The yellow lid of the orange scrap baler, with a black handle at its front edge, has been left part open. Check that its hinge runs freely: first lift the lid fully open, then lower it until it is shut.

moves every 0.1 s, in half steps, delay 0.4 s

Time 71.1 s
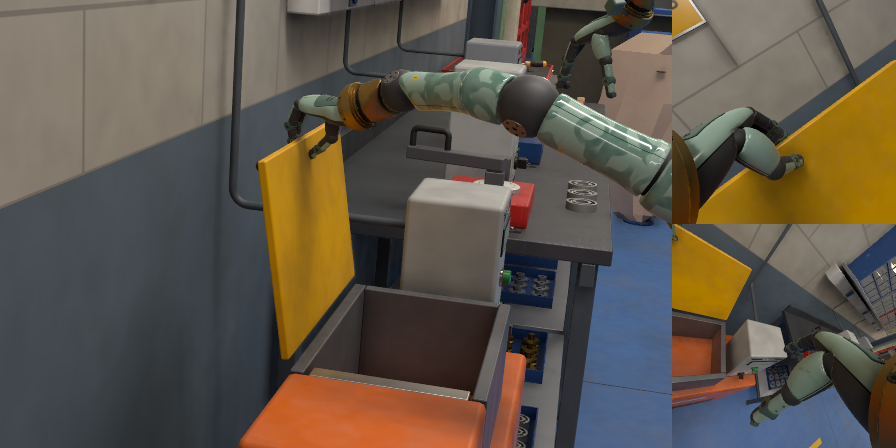C515 R596545640500600500447500585080t513490603i518589604m503590605e659522613 L494571627469585542584545470009t517476603i518453604m507457605e560543558

L622492475489494509500t499509501i500494500m502490499
R519500494 L618502477488494507500t498507501i499490501m501485498
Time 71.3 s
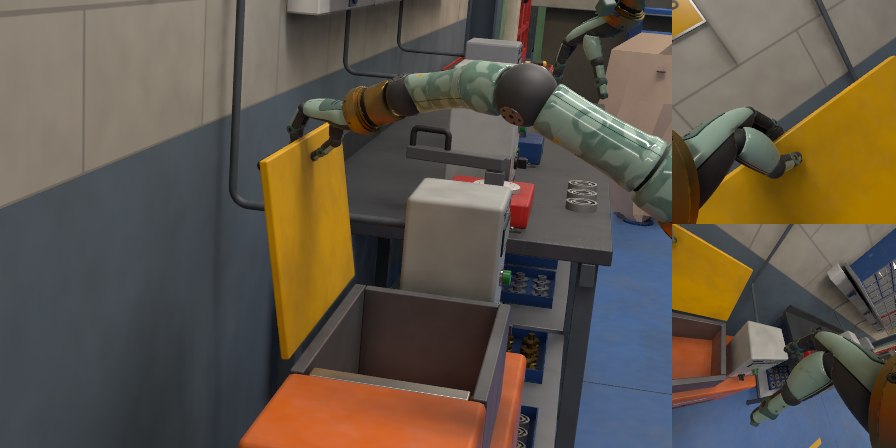C515 R593546641501600500447501585080t513490603i518589604m503590605e659522613 L496573626469586541584544470011t517475603i518448605m507454607e561538555

L608514479487494505500t497503501i499490500m498485497
L598528481487494505500i498494500m495490497
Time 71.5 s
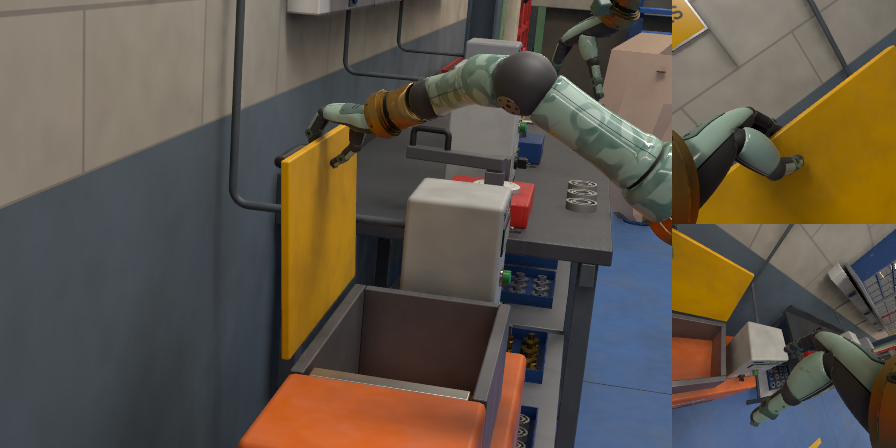C515 R592545641501600500447501585080t513490603i518589604m503590605e660521613 L505573624466587537584545470017t517479603i518447605m508452607e562534550

R500506500 L592536481485494506500t498499500m495495497
L589544480484492504500i499503499m496500498
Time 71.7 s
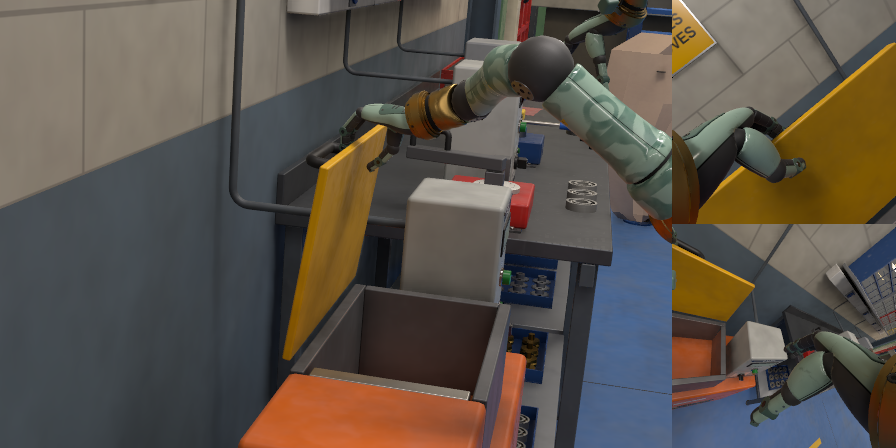C515 R595544640500600500447500585080t513490603i518589604m503590605e662520614 L517573621462587532583547471028t516483604i519442605m509444607e564529547

L589550480486492504500i500506499m496503499
L586558482487494505500i500507499m497504500
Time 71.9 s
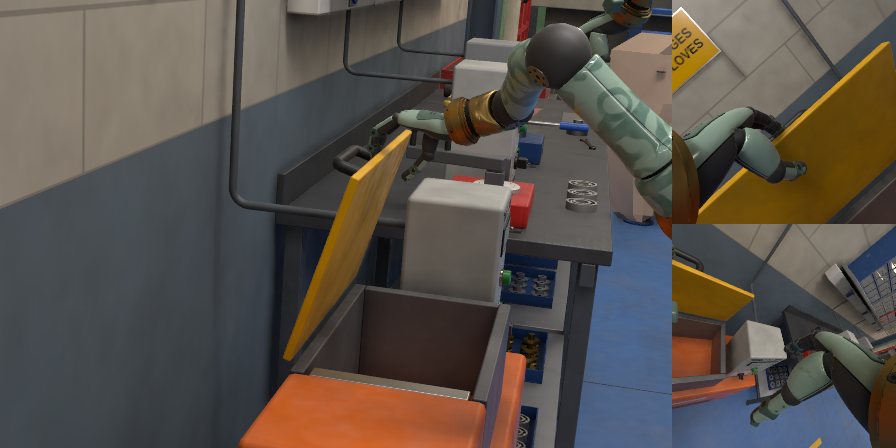C515 R595544640500600500447500585080t513490603i518589604m503590605e661520613 L529575619459587527583548471040t514486604i518432605m507433605e567526547

L578564485487494505500i500508500m498505501
L572568485487492505500i501508500m499505501
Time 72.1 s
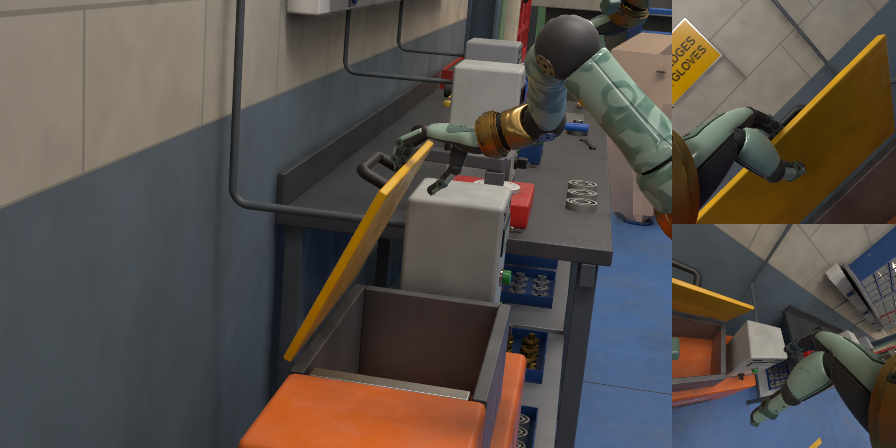C515 R595545640501600500447501585080t513490603i518589604m503590605e660521613 L538579617456587522582549470043t513485604i517429605m504430603e570524551

L566574486487492505500i501508500m502504501
L558580489486492504500i501507500m503502501e527564580
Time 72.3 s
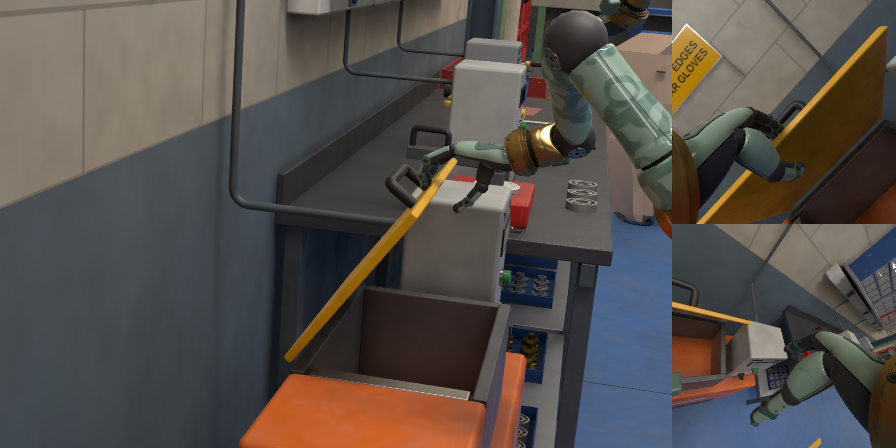C515 R595545640501600500447501585080t513490603i518589604m503590605e660521613 L548585615454587516582549470041t513485604i517431605m502431603e574523557

L553582491488492503500i500506500m503501501e526576572
L544580490489492505500
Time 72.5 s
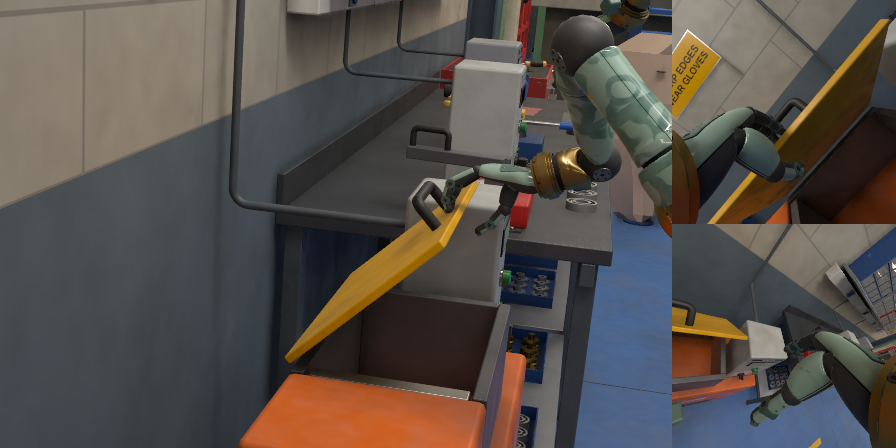C515 R595545640501600500447500585080t513490603i518589604m503590605e660521613 L556592613451586511581550470039t513485604i517433605m500434604e577524566

L534576492489494505500
L524570494491494504500
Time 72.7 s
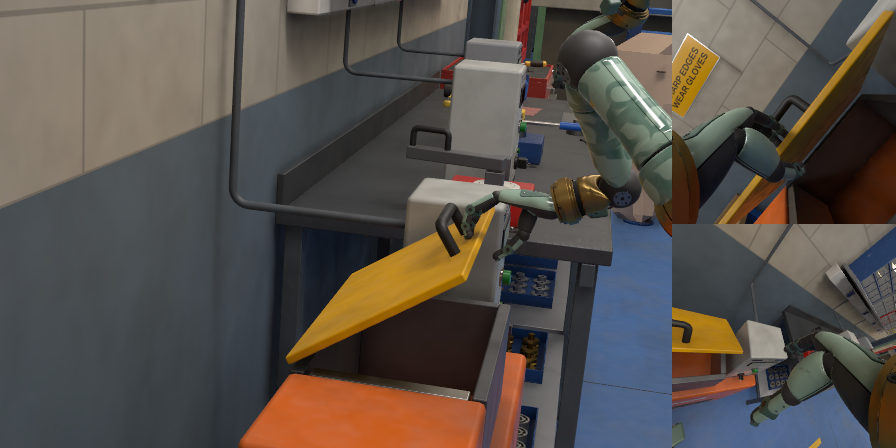C515 R595545640501600500447500585080t513490603i518589604m503590605e660521613 L562601611448586505581550470036t513485604i518436605m501436604e582529576

L517562495493494503500i500501500
L514550496494496502500
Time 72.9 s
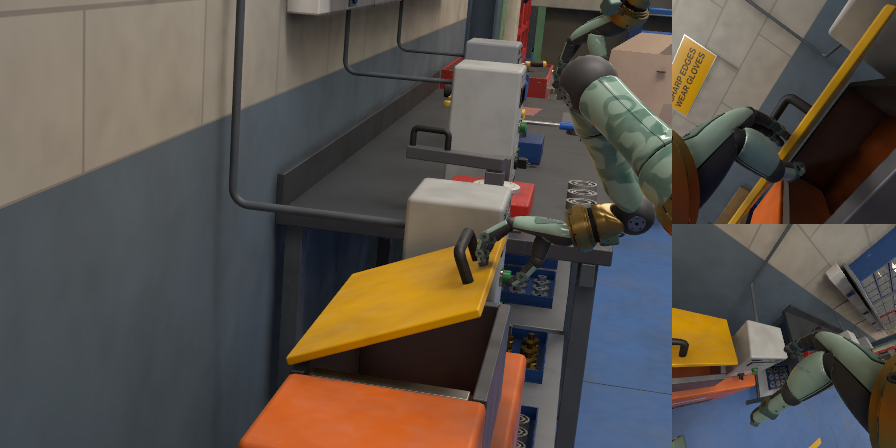C515 R595545640501600500447500585080t513490603i518589604m503590605e660521613 L567610610447585499581551471035t513485604i518439605m503437605e585537584

L510540498494498502500i500499500
L506532498496498502500e500536504
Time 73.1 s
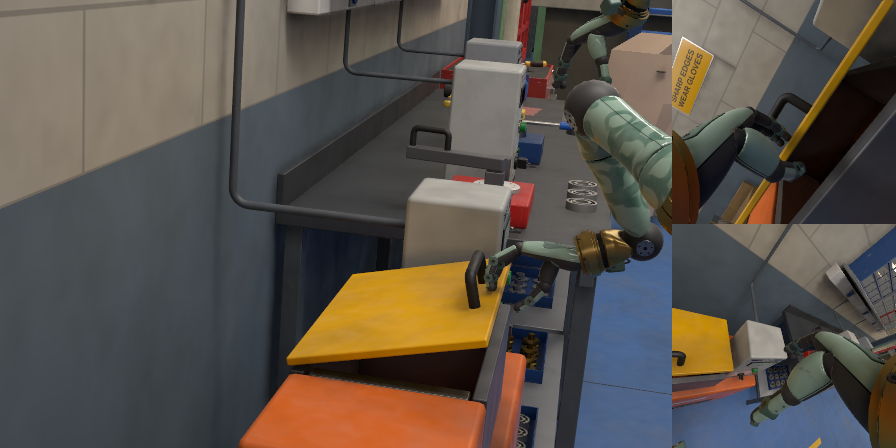C515 R595545640501600500447500585080t513490603i518589604m503590605e660521613 L570619610445583494581551470034t513485604i518440605m504437605e588546590

L504522498498498501500i500499500e496528502
L502514499i500499500e503512501
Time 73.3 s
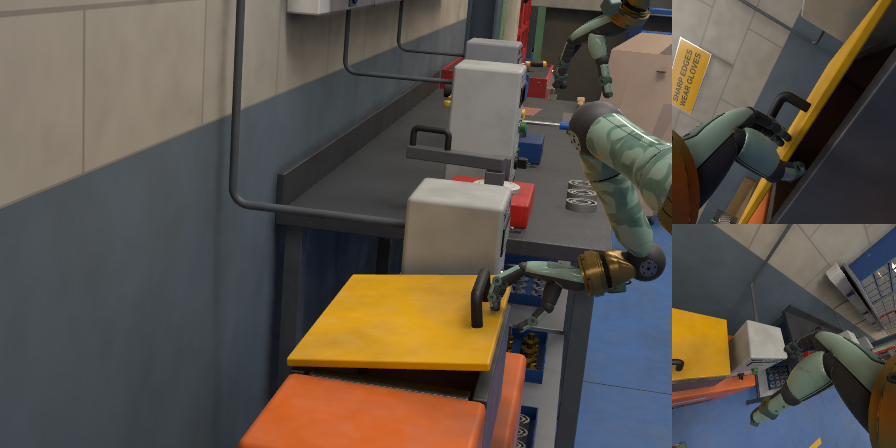C515 R595545640501600500447500585080t513490603i518589604m503590605e660521613 L572625609444582491581552471034t513485604i518440605m504437605e591553593

L502508499498500501500i500499500e505508502
L501506497i500499500e500504500
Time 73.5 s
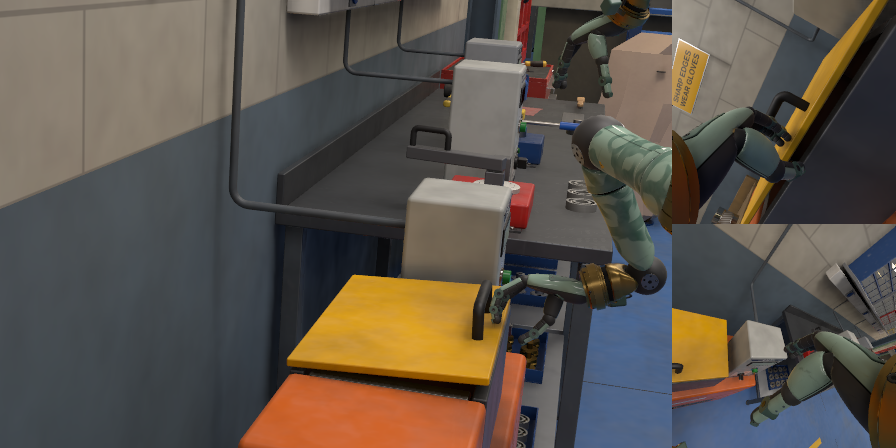C515 R595545640500600500447500585080t513490603i518589604m503590605e660521613 L573629609443582489580552471034t513485604i518439605m504437605e593557594

L501504497i500499500e496508500
L502504499i500499500e500506500
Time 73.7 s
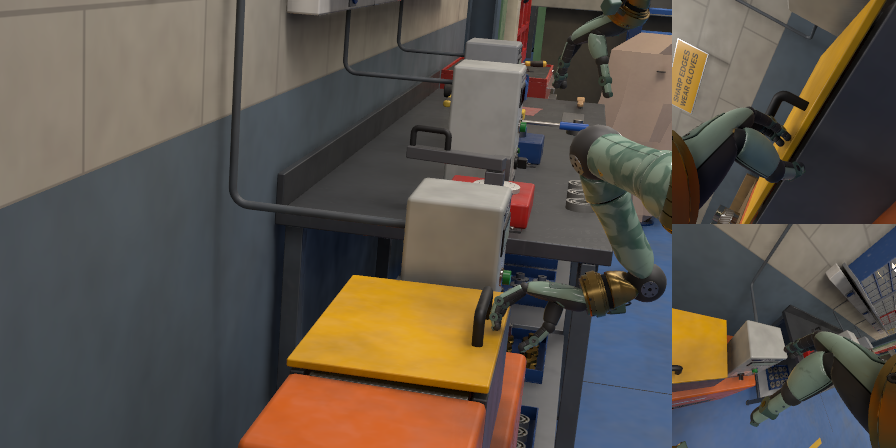C515 R595545640500600500447500585080t513490603i518589604m503590605e660521613 L573631609443581488580552471034t513485604i518439605m504437605e593561594

L502506499e503506501
L501508497e500508500
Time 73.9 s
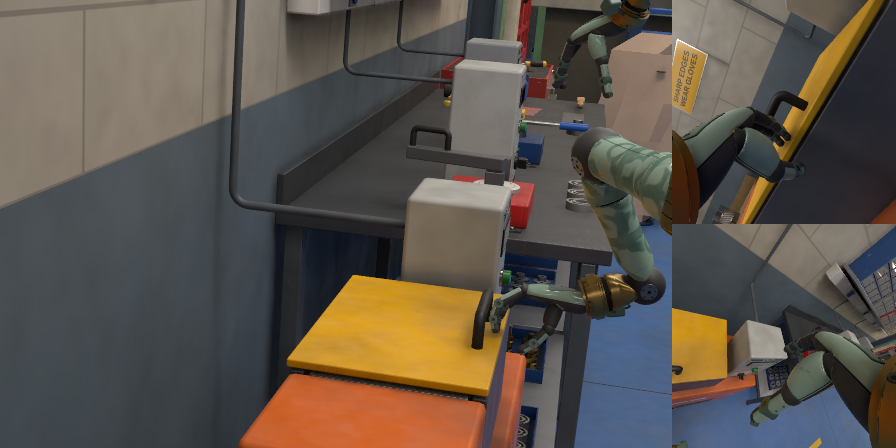C515 R595545640500600500447500585080t513490603i518589604m503590605e659522613 L573632609443581487580552471035t513485604i518438605m504437605e594562595

L499508498
L497508499i501503500
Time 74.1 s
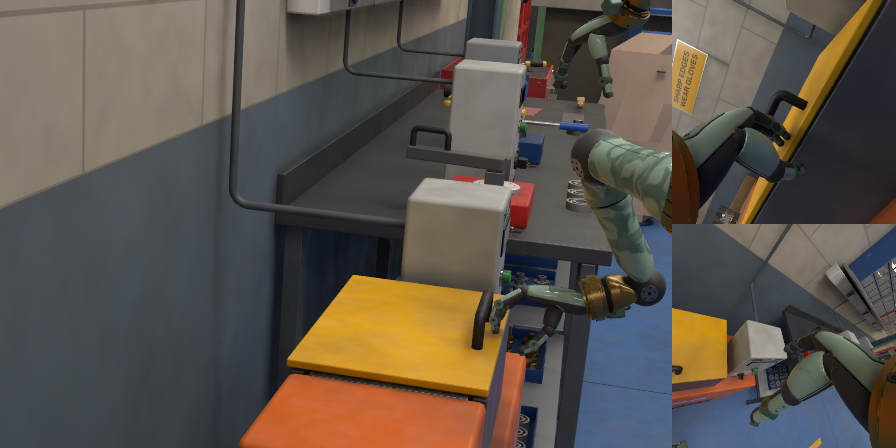C515 R595545640500600500447500585080t513490603i518589604m503590605e660521613 L573633609443581487580552471035t513485604i518437605m504437605e593562595

L497510499i501504500
Li501505500
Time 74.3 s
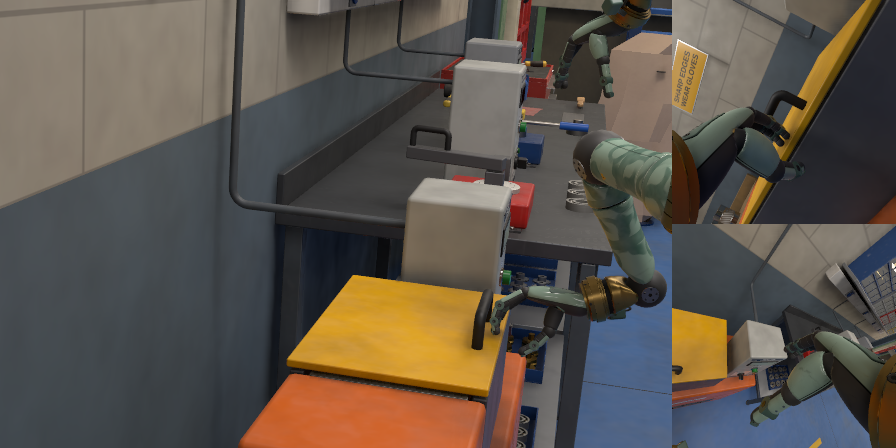C515 R595545640500600500447500585080t513490603i518589604m503590605e660521613 L573633609442581487580552471036t513485604i517435605m504437605e594562595

hold
Li501507500
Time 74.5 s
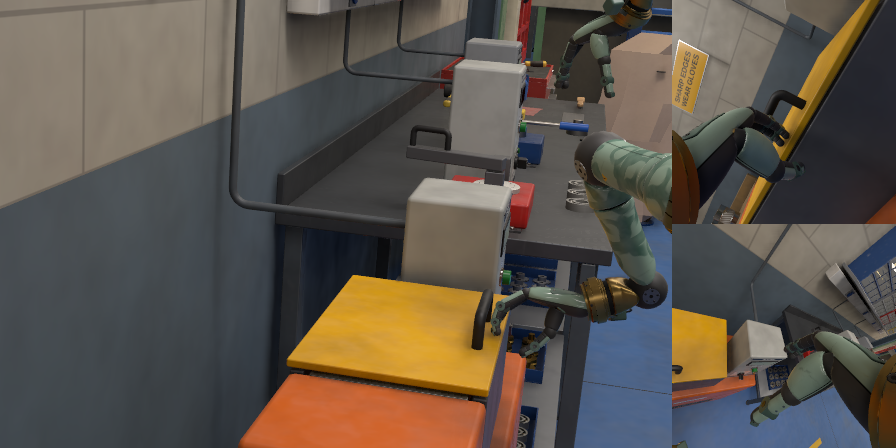C515 R596545640500600500447500585080t513490603i518589604m503590605e659522613 L573633609442581488580553471037t513485604i517434605m504437605e594563595

hold
L499506498t500505500i502502500m500494500
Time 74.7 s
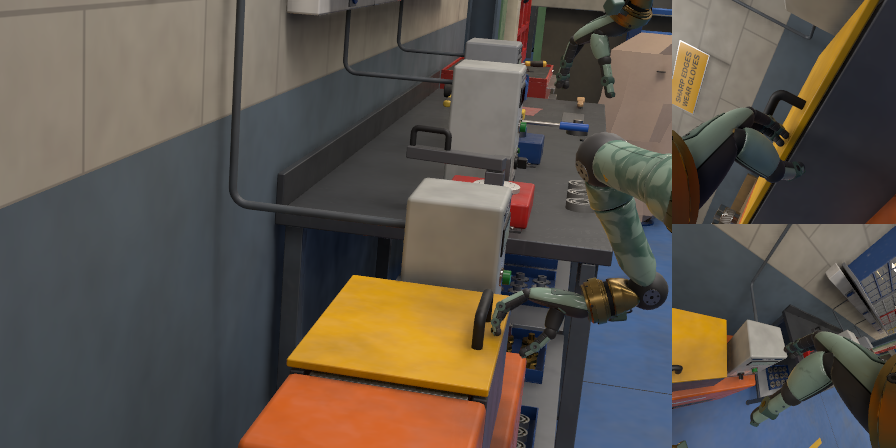C515 R596545640500600500447500585080t513490603i518589604m503590605e659522613 L574633609442580488579553471037t513485604i517433605m504437605e594563595

L510492494498500494500t500514500i503492500m500486500
L527472491496500491500t500521500i503481500m500479500
L540444488496498484500t500521499i501478498m500479500
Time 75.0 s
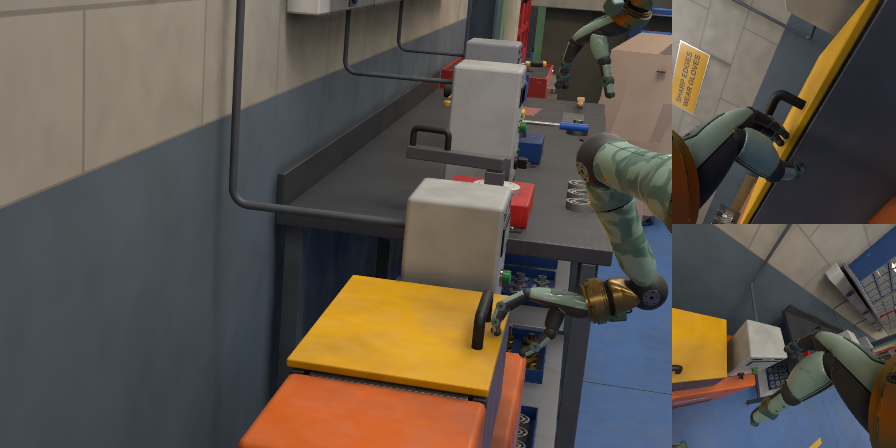C515 R596545640500600500447500585080t513490603i518589604m503590605e659522613 L574633609442580488579553471037t513485604i517433605m504437605e594564595

L548422484495498478500i499485498e484424483
L536406487494500474500e473404466
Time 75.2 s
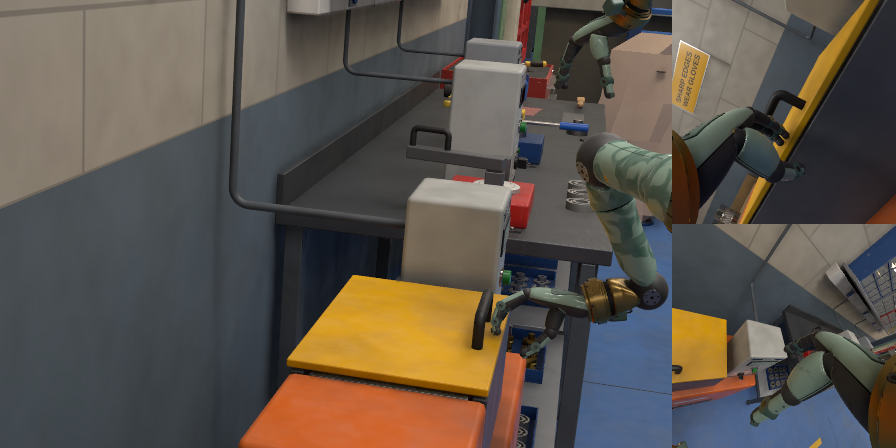C515 R595545640500600500447500585080t513490603i518589604m503590605e659522613 L574633609442581487580553471041t513487604i517433606m504434605e594563595

L517400493492500471500e467394447
L497408499494500470500
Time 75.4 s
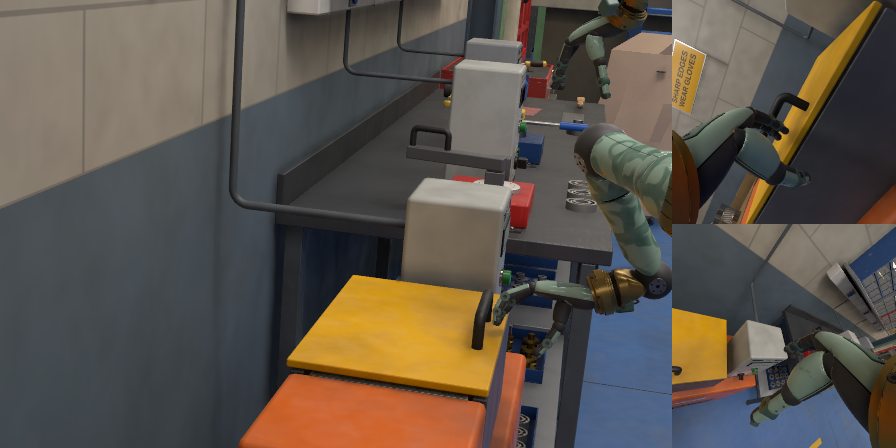C515 R594545641501600500447501585080t513490603i518589604m503590605e659522613 L577629608446583486582548470067t513500605i520420606m503420606e595560595

L484422502495500472500
L480440504494500481500
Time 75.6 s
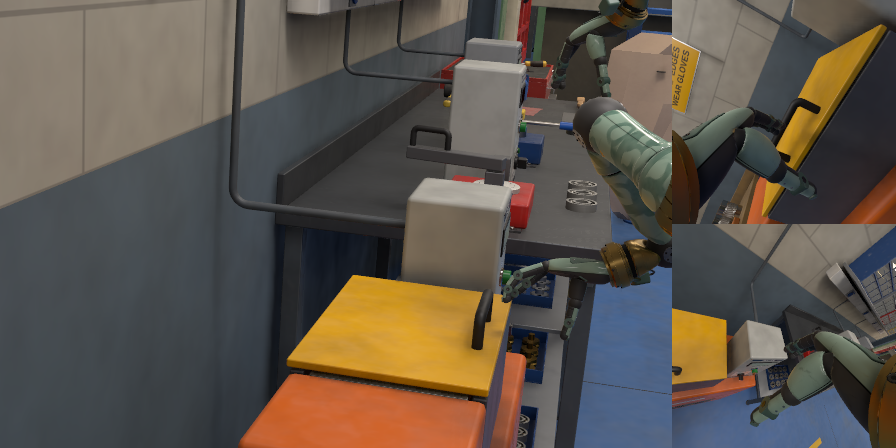C515 R595545640501600500447501585080t513490603i518589604m503590605e660521613 L582620607454587484586540470080t513509604i519412605m503411605e593551593

L484460502495500487500
L494480500
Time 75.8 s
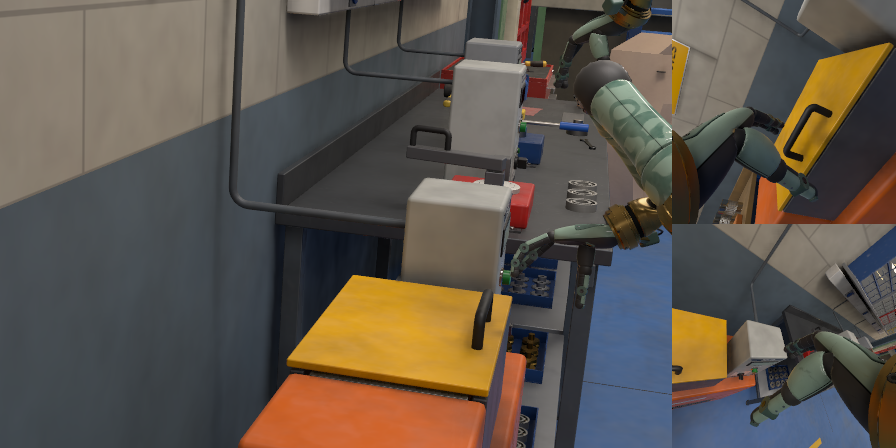C515 R595545640500600500447500585080t513490603i518589604m503590605e660521613 L584609607464592482590529468080t513510603i518411604m503411605e590539587

hold
L506498500
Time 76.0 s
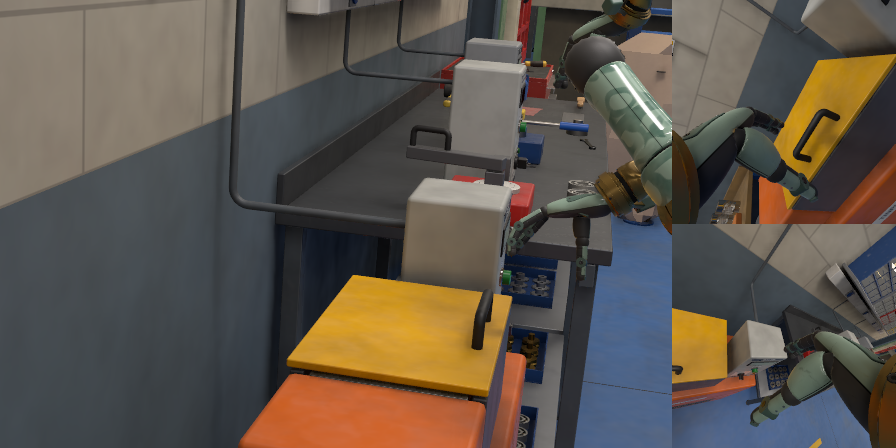C515 R595545640500600500447500585080t513490603i518589604m503590605e660521613 L582601607474594480593519468080t513510603i518411604m503410605e584531579

hold
hold
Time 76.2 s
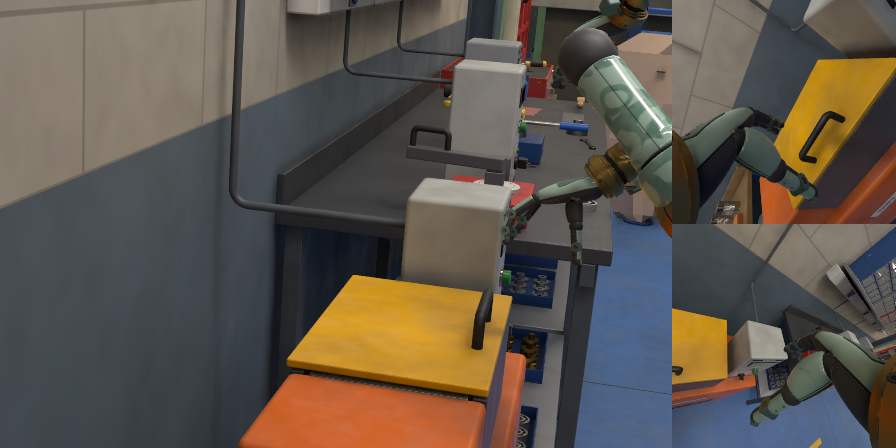C515 R594545640501600500447501585080t513490603i518589604m503590605e659521613 L580597607478595479594514468080t513510603i518411604m503410605e581529575

L501500497
hold
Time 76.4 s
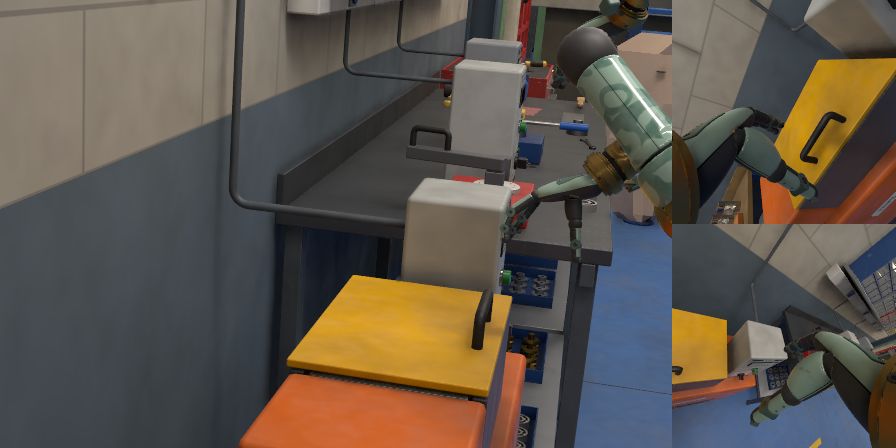C515 R595545640501600500447501585080t513490603i518589604m503590605e660521613 L580597607478595478593515467080t513510603i518411604m503410605e581528574

hold
hold
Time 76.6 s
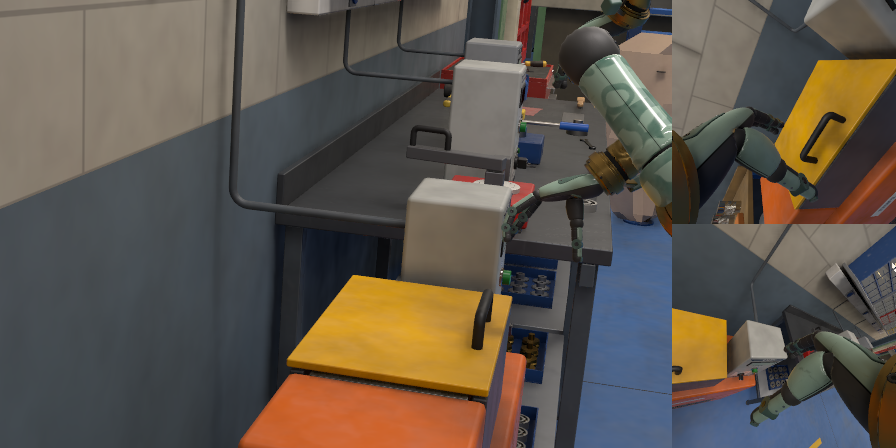C515 R595545640500600500447500585080t513490603i518589604m503590605e660521613 L580597607477595478593515467080t513510603i518411604m503410605e581528574

hold
hold
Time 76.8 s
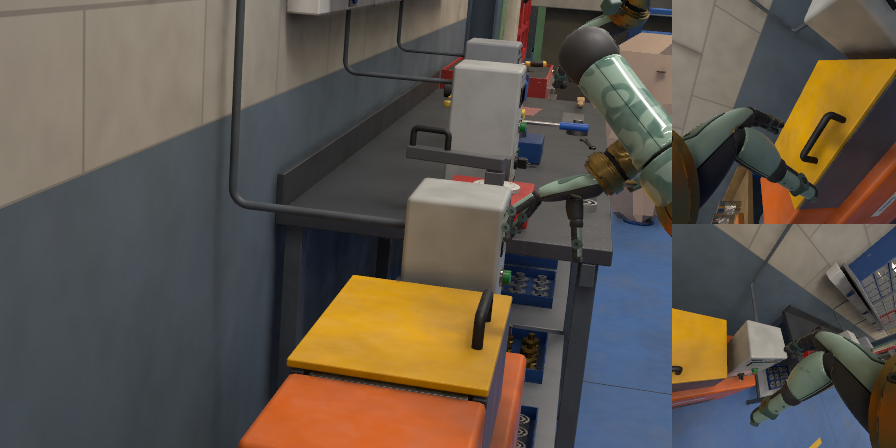C515 R595545640500600500447500585080t513490603i518589604m503590605e660521613 L580597607477595478593515468080t513510603i518411604m503410605e581528574

hold
hold
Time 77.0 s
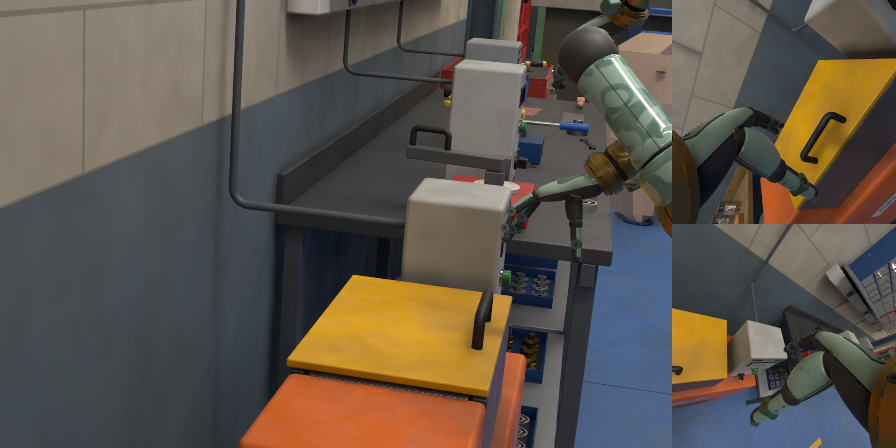C515 R595545640501600500447500585080t513490603i518589604m503590605e660521613 L580597607477595478593515468080t513510603i518411604m503410605e581528574

hold
hold
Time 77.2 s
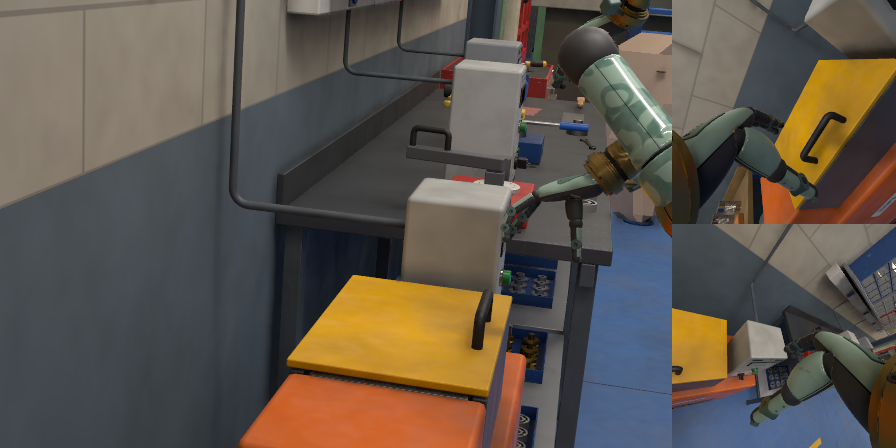C515 R595545640501600500447500585080t513490603i518589604m503590605e660521613 L580597607477595478593515468080t513510603i518411604m503410605e581528574

hold
hold
